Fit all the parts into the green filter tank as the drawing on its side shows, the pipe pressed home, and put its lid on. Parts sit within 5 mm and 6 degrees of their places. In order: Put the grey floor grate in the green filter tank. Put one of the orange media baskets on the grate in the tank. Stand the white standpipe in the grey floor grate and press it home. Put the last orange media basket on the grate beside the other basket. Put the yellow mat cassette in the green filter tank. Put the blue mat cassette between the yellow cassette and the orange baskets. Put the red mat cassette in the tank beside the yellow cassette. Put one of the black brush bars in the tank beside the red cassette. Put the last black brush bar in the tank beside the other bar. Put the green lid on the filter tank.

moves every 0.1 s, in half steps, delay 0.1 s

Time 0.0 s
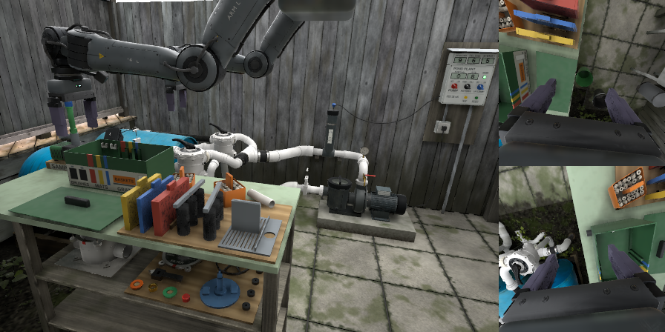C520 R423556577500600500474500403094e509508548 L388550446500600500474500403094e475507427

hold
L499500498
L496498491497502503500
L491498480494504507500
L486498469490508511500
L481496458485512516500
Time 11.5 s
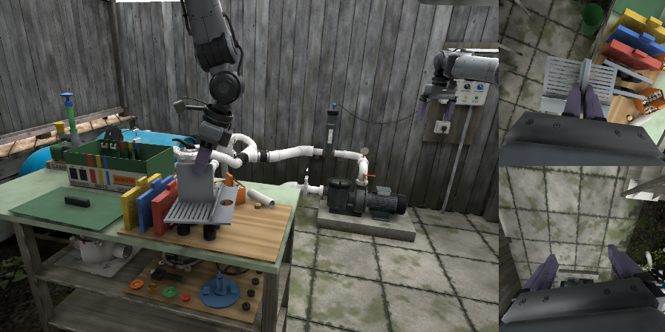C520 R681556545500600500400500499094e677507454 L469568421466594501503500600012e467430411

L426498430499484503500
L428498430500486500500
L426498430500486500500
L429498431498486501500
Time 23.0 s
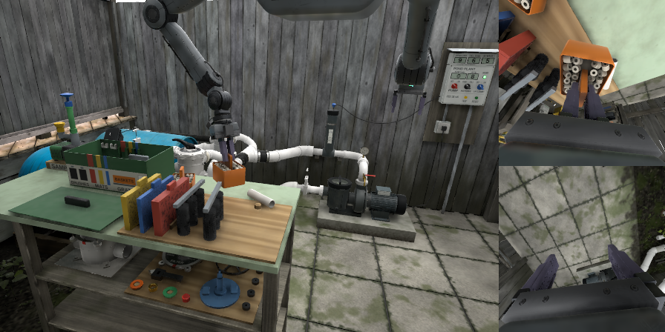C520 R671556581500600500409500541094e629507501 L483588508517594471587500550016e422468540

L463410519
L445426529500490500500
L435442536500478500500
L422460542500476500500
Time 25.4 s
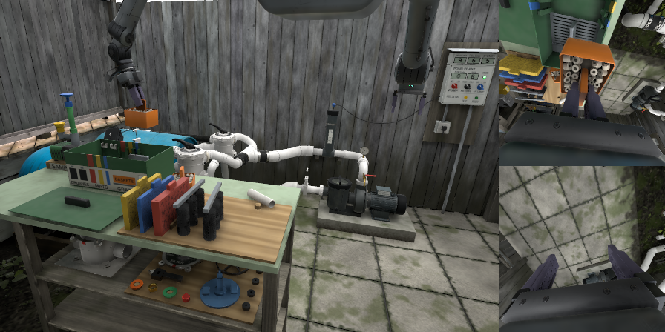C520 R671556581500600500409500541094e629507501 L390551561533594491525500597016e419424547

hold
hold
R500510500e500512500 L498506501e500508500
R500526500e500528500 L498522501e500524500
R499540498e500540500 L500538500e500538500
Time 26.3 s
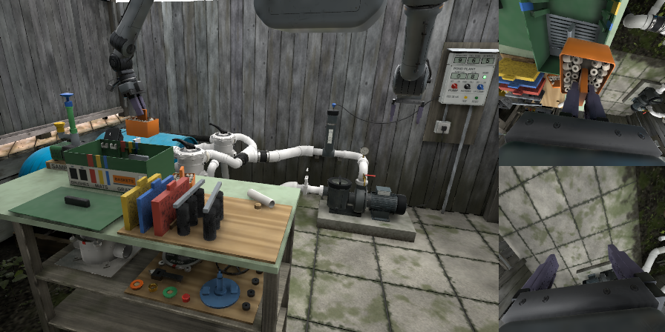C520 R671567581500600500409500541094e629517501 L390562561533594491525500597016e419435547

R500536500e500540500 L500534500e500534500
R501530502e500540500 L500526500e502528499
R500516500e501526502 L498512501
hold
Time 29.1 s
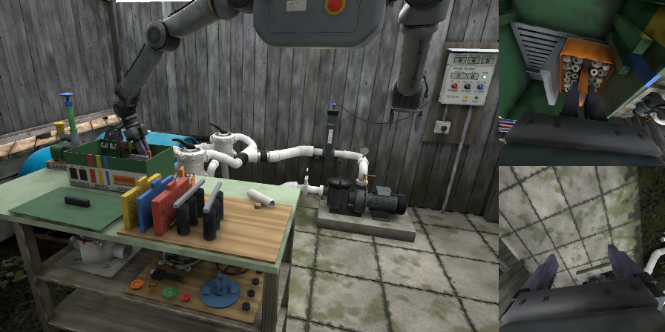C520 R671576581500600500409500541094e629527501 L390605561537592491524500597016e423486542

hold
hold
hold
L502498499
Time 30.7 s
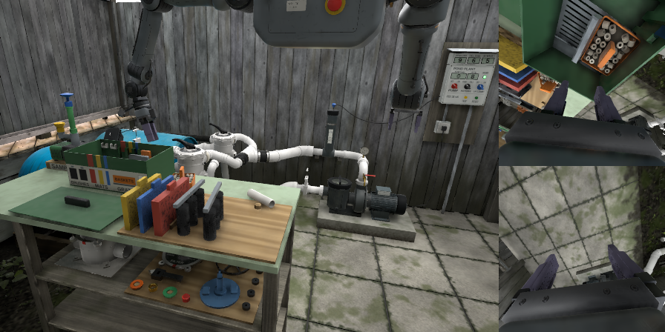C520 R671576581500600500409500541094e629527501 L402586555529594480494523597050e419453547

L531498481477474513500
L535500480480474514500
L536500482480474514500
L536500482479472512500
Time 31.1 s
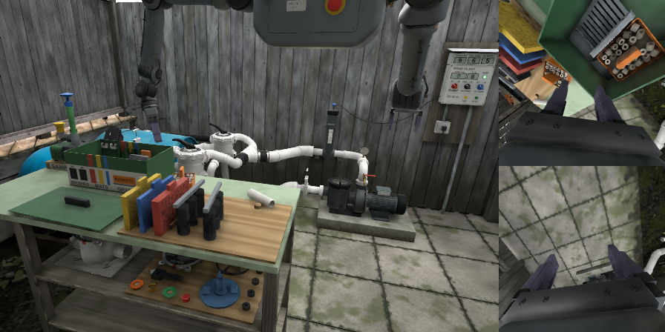C520 R671576581500600500409500541094e629527501 L409586551524592470472536589050e419451548

L536500482479472512500
L535498480477474513500
L536498482477474513500
L536498482479474512500
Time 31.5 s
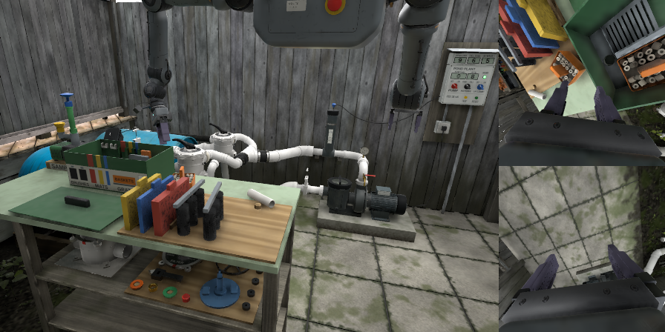C520 R671576581500600500409500541094e629527501 L416586546523589460451546574050e419452548

L537498481479474512500
L535500480479472512500
L536500482479472512500
L537498481480474514500
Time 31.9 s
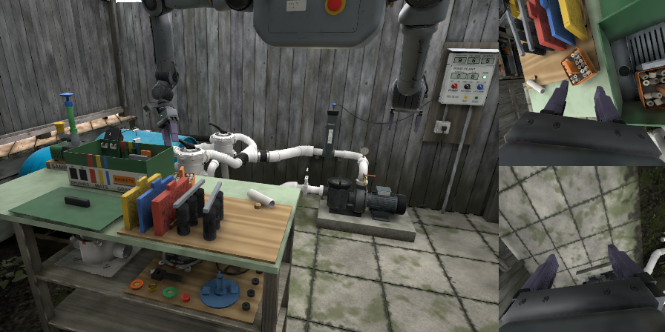C520 R671576581500600500409500541094e629527501 L424586542524584451432551554050e419455548

L538498483480474514500
L537498481479474512500
L536498482479472512500
L536498483477472513500
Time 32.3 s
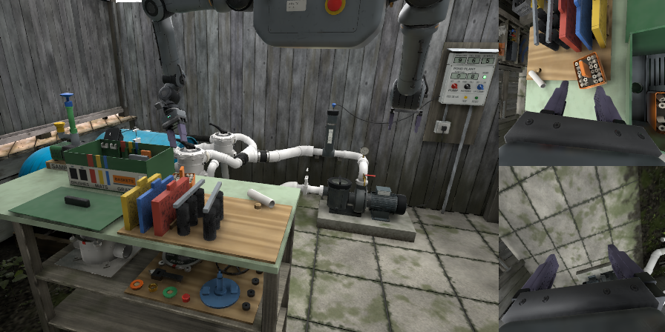C520 R671576581500600500409500541094e629527501 L432585538527578444419550531050e420459549

L538498483477474513500
L538498483479474512500
L538498483479472512500
L538498483479472512500
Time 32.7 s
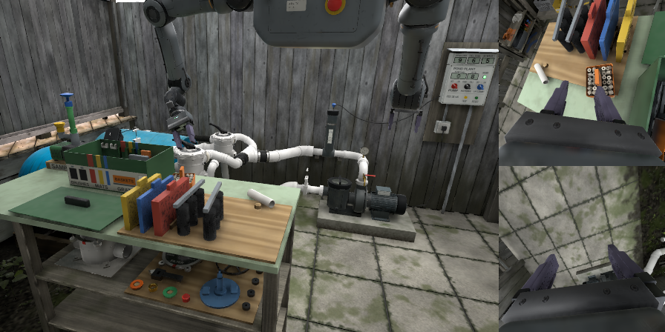C520 R671576581500600500409500541094e629527501 L441585534532571437410544505050e420463550

L538498483479474512500
L538498483480474514500
L538496483480474514500
L538496483479472512500
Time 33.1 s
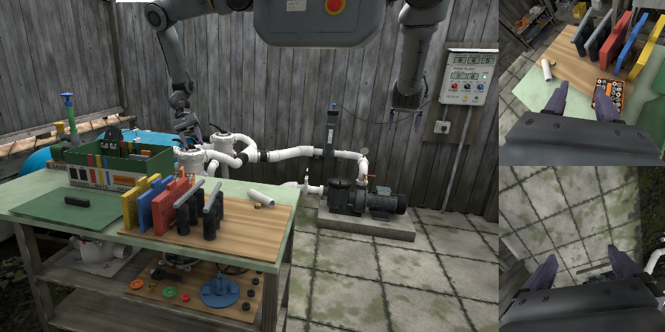C520 R671576581500600500409500541094e629527501 L449584530538564434408533479050e421467550

L538498483479472512500
L536498483479474512500
L537498485479474512500
L539498484479472512500
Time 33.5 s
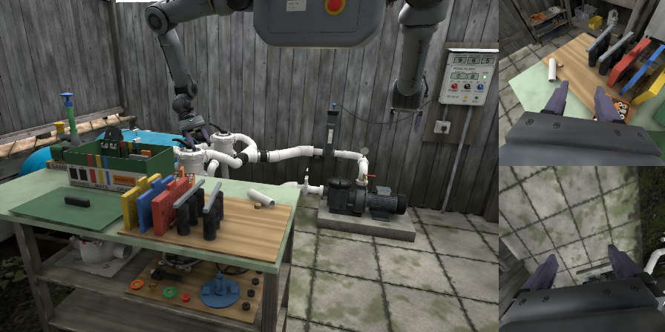C520 R671576581500600500409500541094e629527501 L458583527546558433412519456050e421469550

L537498485480474514500
L535498486482476513500
L528498489486480508500
L519498493489486505500
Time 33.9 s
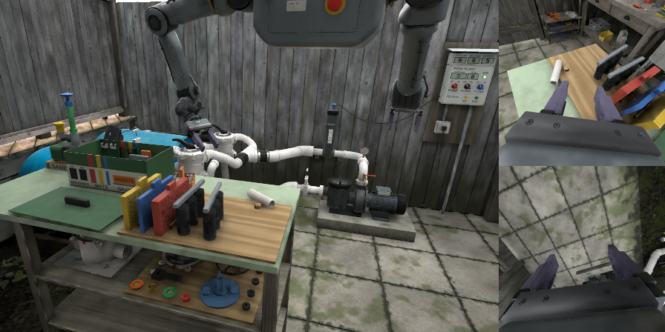C520 R671576581500600500409500541094e629527501 L466583523554553434421504439050e421471549

L510500498495492502500
hold
hold
hold
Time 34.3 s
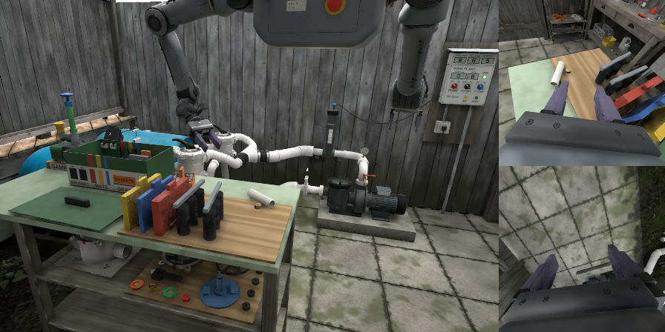C520 R671576581500600500409500541094e629527501 L468583523556551435424500435050e421471549

B500496500
B503485500
B506471499
B508458499
B509449499
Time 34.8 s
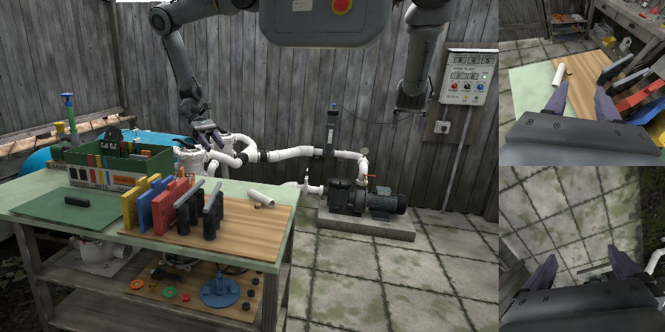C520 R677576580500600500409500541094e635527499 L473583522556551435424500435050e427471547

L501500497 B510445499
B511446498
B510452498
B507462499
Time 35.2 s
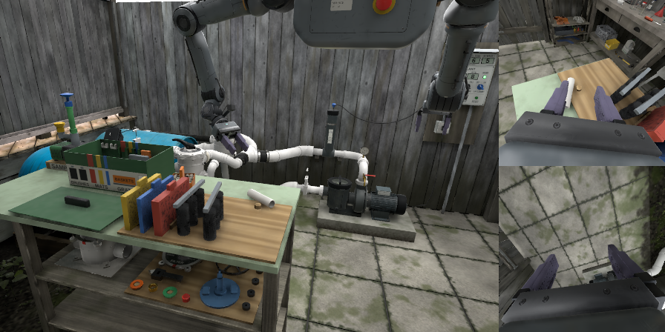C520 R701576573500600500409500542094e659527493 L497583516556551435424500435050e451471542

B504475500
hold
hold
hold
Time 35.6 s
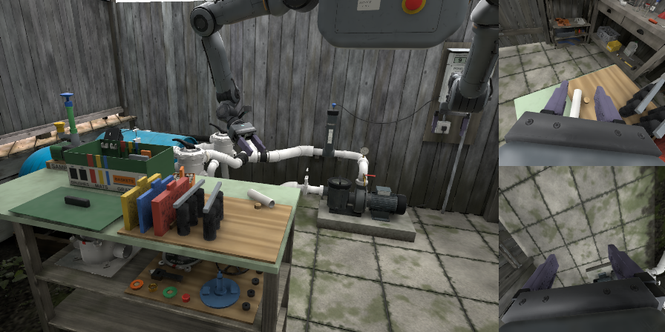C520 R714575570500600500409500542094e670527490 L510583513556551435424500435050e463471539

hold
hold
hold
hold
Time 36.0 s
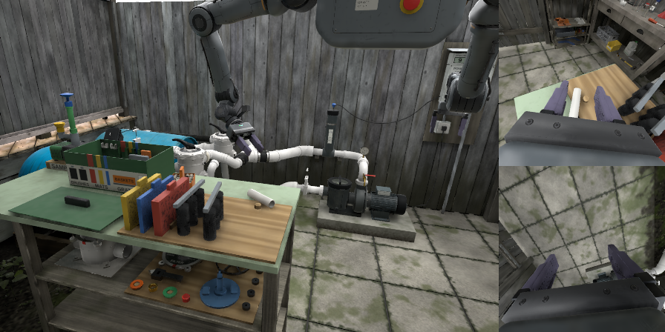C520 R713576570500600500409500542094e670527490 L508583513556551435424500435050e462471540

L500518500
L502540499
L502562499
L500578500
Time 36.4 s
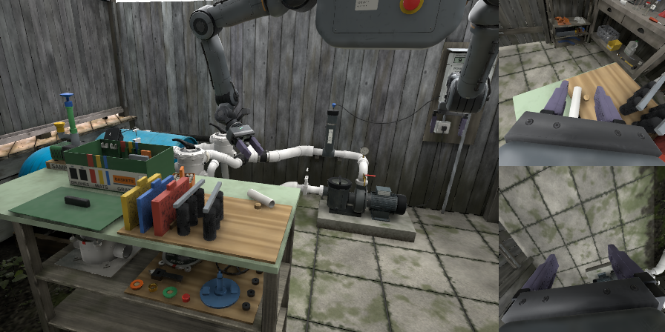C520 R713576570500600500409500542094e670527490 L508587513556551435424500435050e463475539

L503586501
L502584499
L503568501
L500548500
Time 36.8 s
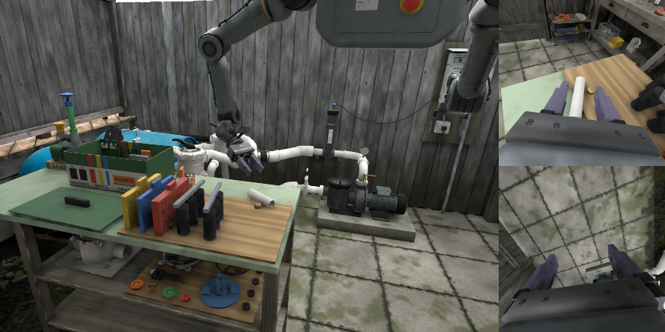C520 R713576570500600500409500542094e670527490 L509605513556551435424500435050e470494539

L498524501
hold
hold
L500500500
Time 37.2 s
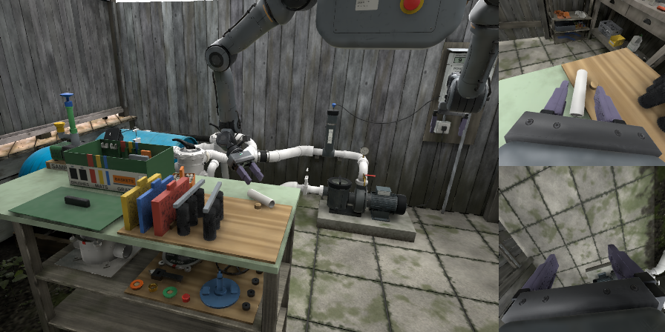C520 R713576570500600500409500542094e670527490 L509611513556551435424500435050e475500539

L500504500
L500518500
L498534501497502499500
L500546500
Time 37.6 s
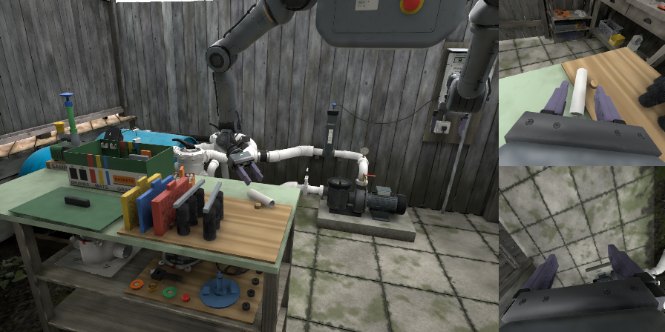C520 R713576570500600500409500542094e670527490 L508613513556551435424500435050e476502539

L503552501499500498472
L499550498500500500500
L500542500
L501524502
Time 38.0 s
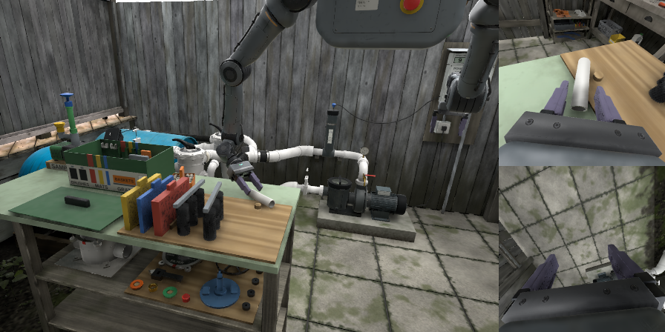C520 R713576570500600500409500542094e670527490 L508624513556550434424500436050e489515540

hold
L497502499
hold
hold
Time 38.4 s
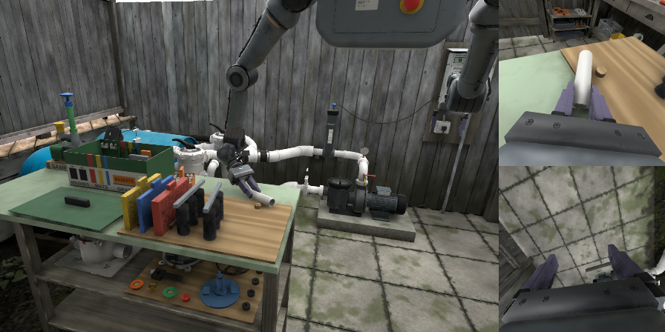C520 R713576570500600500409500542094e670527490 L508626514556550434424500436030e494518540

L499480498
L499456498500500500500
L496426502e411422499
L501404502e404400498
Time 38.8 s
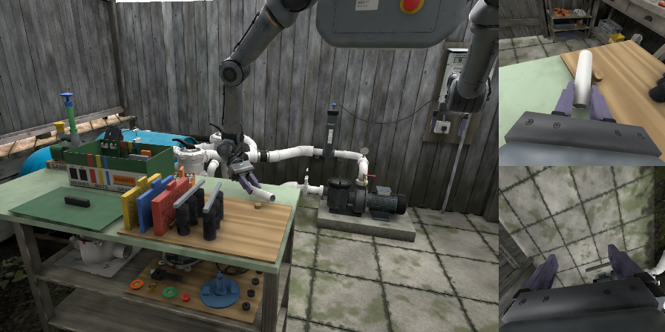C520 R713576570500600500409500542094e670527490 L508620513556550434423500436030e487513540

L499392503
L500390500
L502388499
L500390500
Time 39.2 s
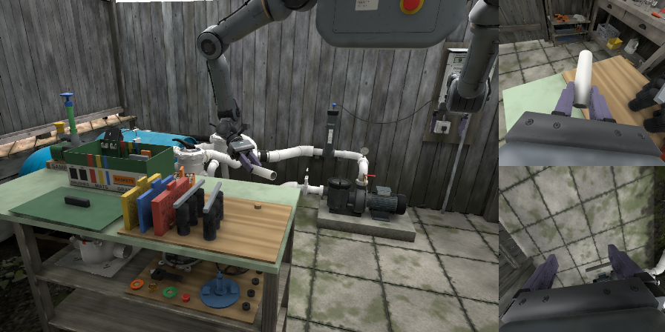C520 R713576570500600500409500542094e670527490 L509597514555550434423500436030e468490538

L491392504
L482398504499500498500
L471418504503506497500
L466442507509512491500
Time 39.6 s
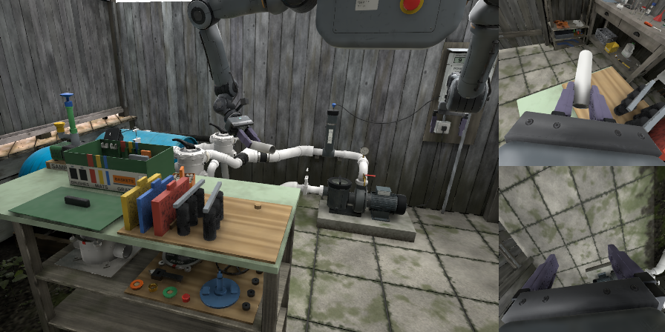C520 R713576570500600500409500542094e670527490 L506574514555550434423500436030e461465540

L470466507515518489500
L476482505520522486500
L479490503522526486500
L477492504522526486500
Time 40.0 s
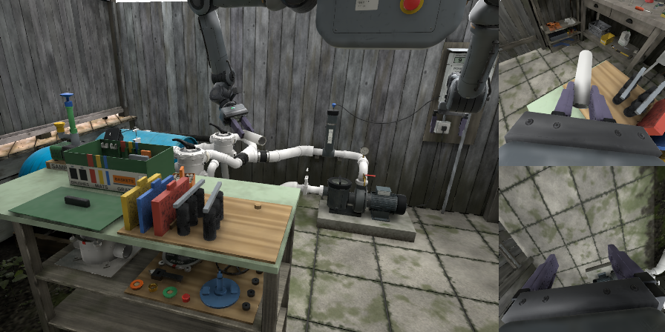C520 R713576570500600500409500542094e670527490 L499567516550554433415515449030e461454541

L478494506522526486500
L477494506522526486500
L474496505522526486500
L472496506522526486500
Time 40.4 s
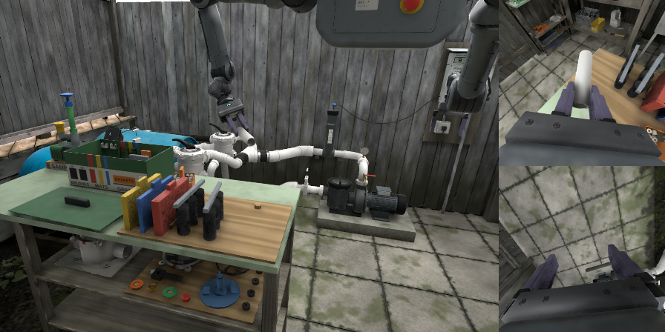C520 R713576570500600500409500542094e670527490 L494566517543561433410532471030e461449541

L474496505522526486500
L473498508525524487500
L470500507523524487500
L468500508522526486500
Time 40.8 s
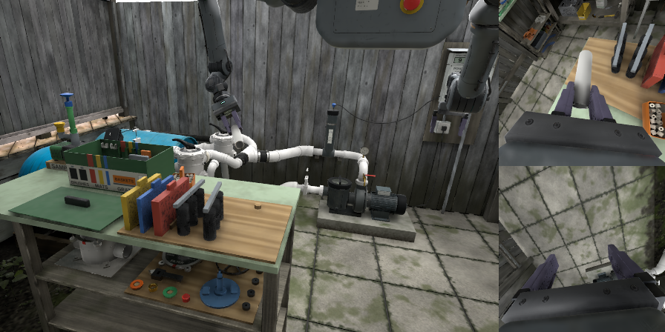C520 R713576570500600500409500542094e670527490 L488565518537568437411545496030e462443541

L468502508522526486500
L469502510522526486500
L469502510525526487500
L469502510525524487500
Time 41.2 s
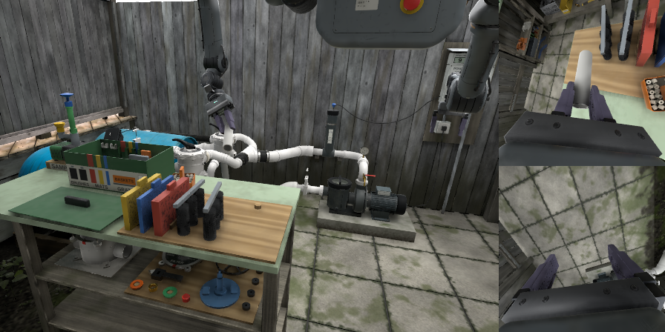C520 R713576570500600500409500542094e670527490 L481566520533575442418553522030e463439541

L468502508522524486500
L469502510522526486500
L469502510522526486500
L469500510523526487500
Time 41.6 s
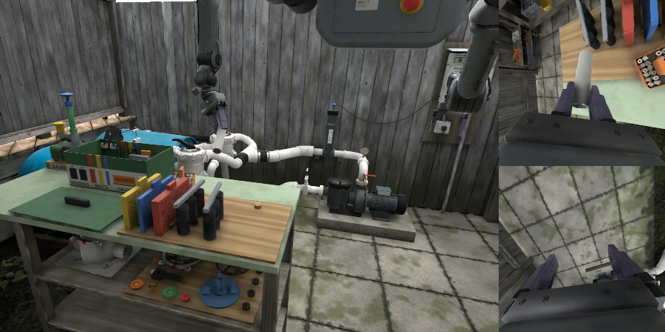C520 R713576570500600500409500542094e670527490 L475566522531581450431555546030e464434541

L469500510523526487500
L469502510522524486500
L469502510522524486500
L471500509524526485500
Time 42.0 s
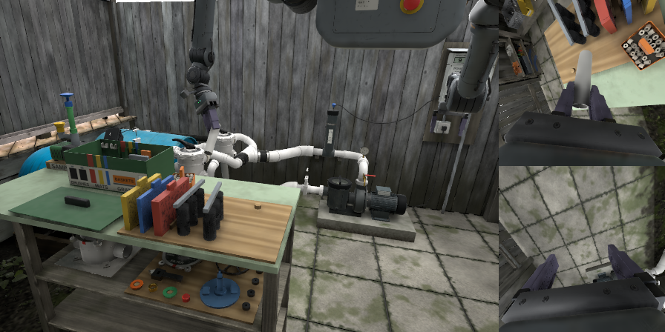C520 R713576570500600500409500542094e670527490 L468567524531585458448552567030e465431541

L472500511525526487500
L469500510523524487500
L471500509522524486500
L472500511522526486500
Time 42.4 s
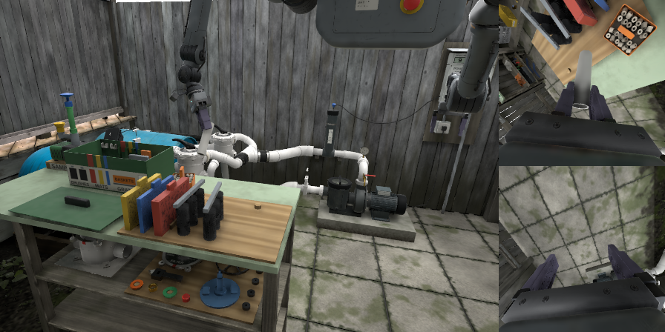C520 R713576570500600500409500542094e670527490 L461567527533588467468543584030e465430540

L472502511522526486500
L471500509523526487500
L471500509525526487500
L472500511524524485500
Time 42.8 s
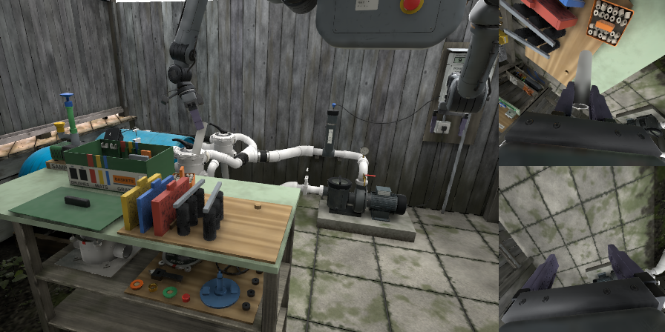C520 R713576570500600500409500542094e670527490 L455567529537590476490530595030e464432539

L472500511522524486500
L471500509523526487500
L473500508523526487500
L475498507520522486500
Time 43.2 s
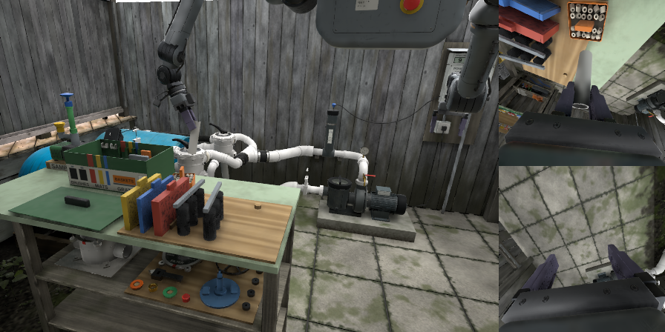C520 R713576570500600500409500542094e670527490 L449567531543589484512512599030e462435538

L481498507515518489500
L486500504512512492500
L493500503507506497500
L498500501502502499500
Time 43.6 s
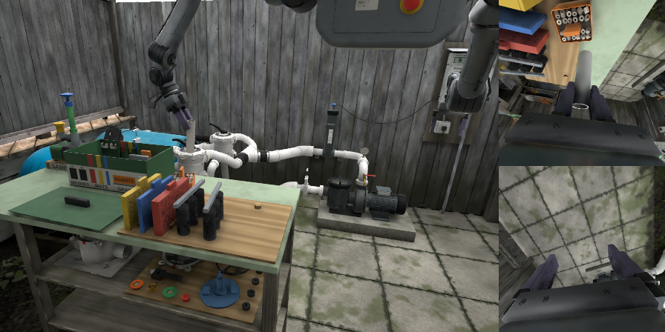C520 R713576570500600500409500542094e670527490 L445567532548587488524500597030e460440536

hold
hold
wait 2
L498500501
hold
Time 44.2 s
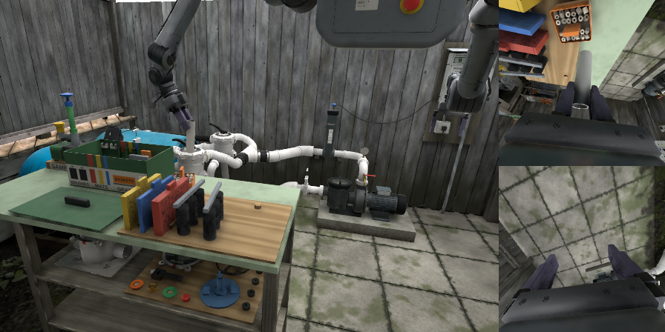C520 R713576570500600500409500542094e670527490 L445567532548587488525500597030e460440536

hold
hold
B499504500
B497515500
L496498500 B495530500
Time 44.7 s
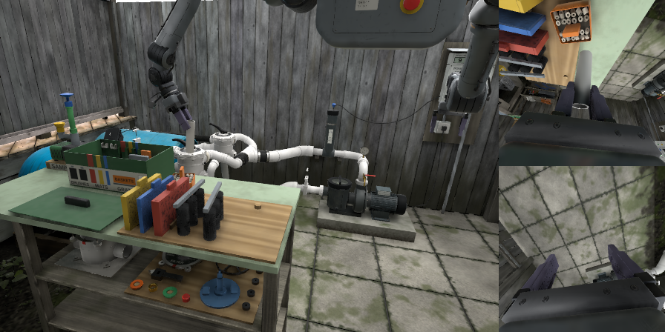C520 R712576570500600500409500542094e669527490 L444567532548587488525500597030e460440536

B493543500
B491552499
B491555499
B491554499
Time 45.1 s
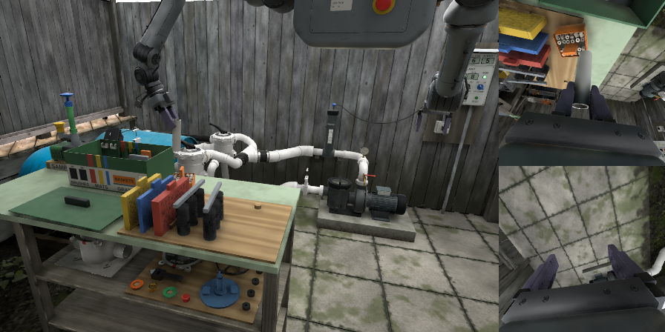C520 R696576575500600500409500542094e653527495 L427567537548587488525500597030e443440541

B491548500
B493537500
B496523500
hold
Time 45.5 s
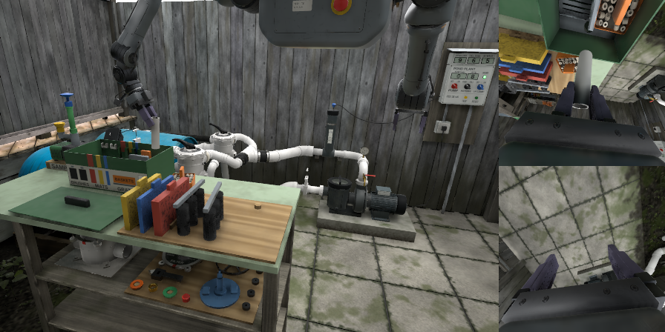C520 R674576580500600500409500542094e632527500 L406566543548587488525500597030e422440547

hold
hold
hold
hold
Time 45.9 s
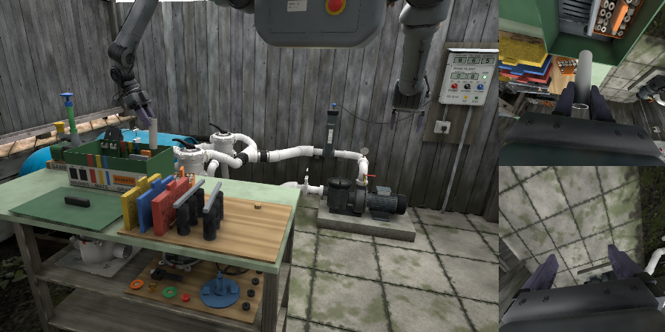C520 R673576580500600500409500542094e630527501 L405567543548587488525500597030e420440547

hold
L500502500
L498508501498500495500
L498518501496500491500
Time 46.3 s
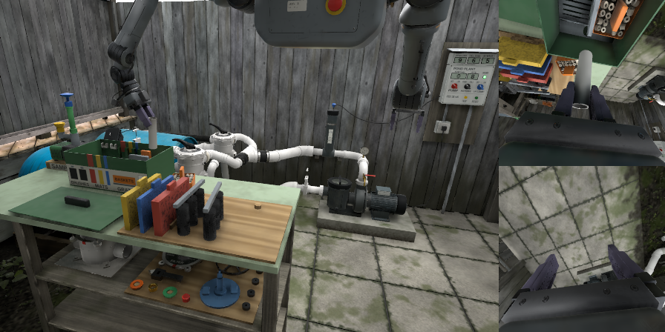C520 R673576581500600500409500542094e630527501 L405567543548587487525500597030e420441547

L498530501498500490500
L498542501499500494500
L500560500498500496500
L500576500
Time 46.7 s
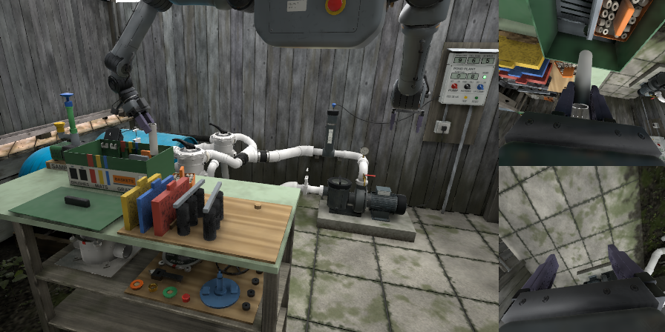C520 R673576581500600500409500542094e630527501 L404575543553583486525501597030e419451546

L500584500
L500582500
L500570500
L500556500
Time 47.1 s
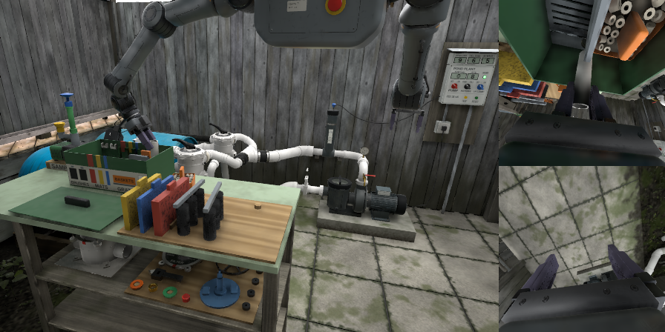C520 R673576581500600500409500542094e630527501 L404593543554583485525501597030e420472545

L497542499
L497530499
L498526501
L500522500
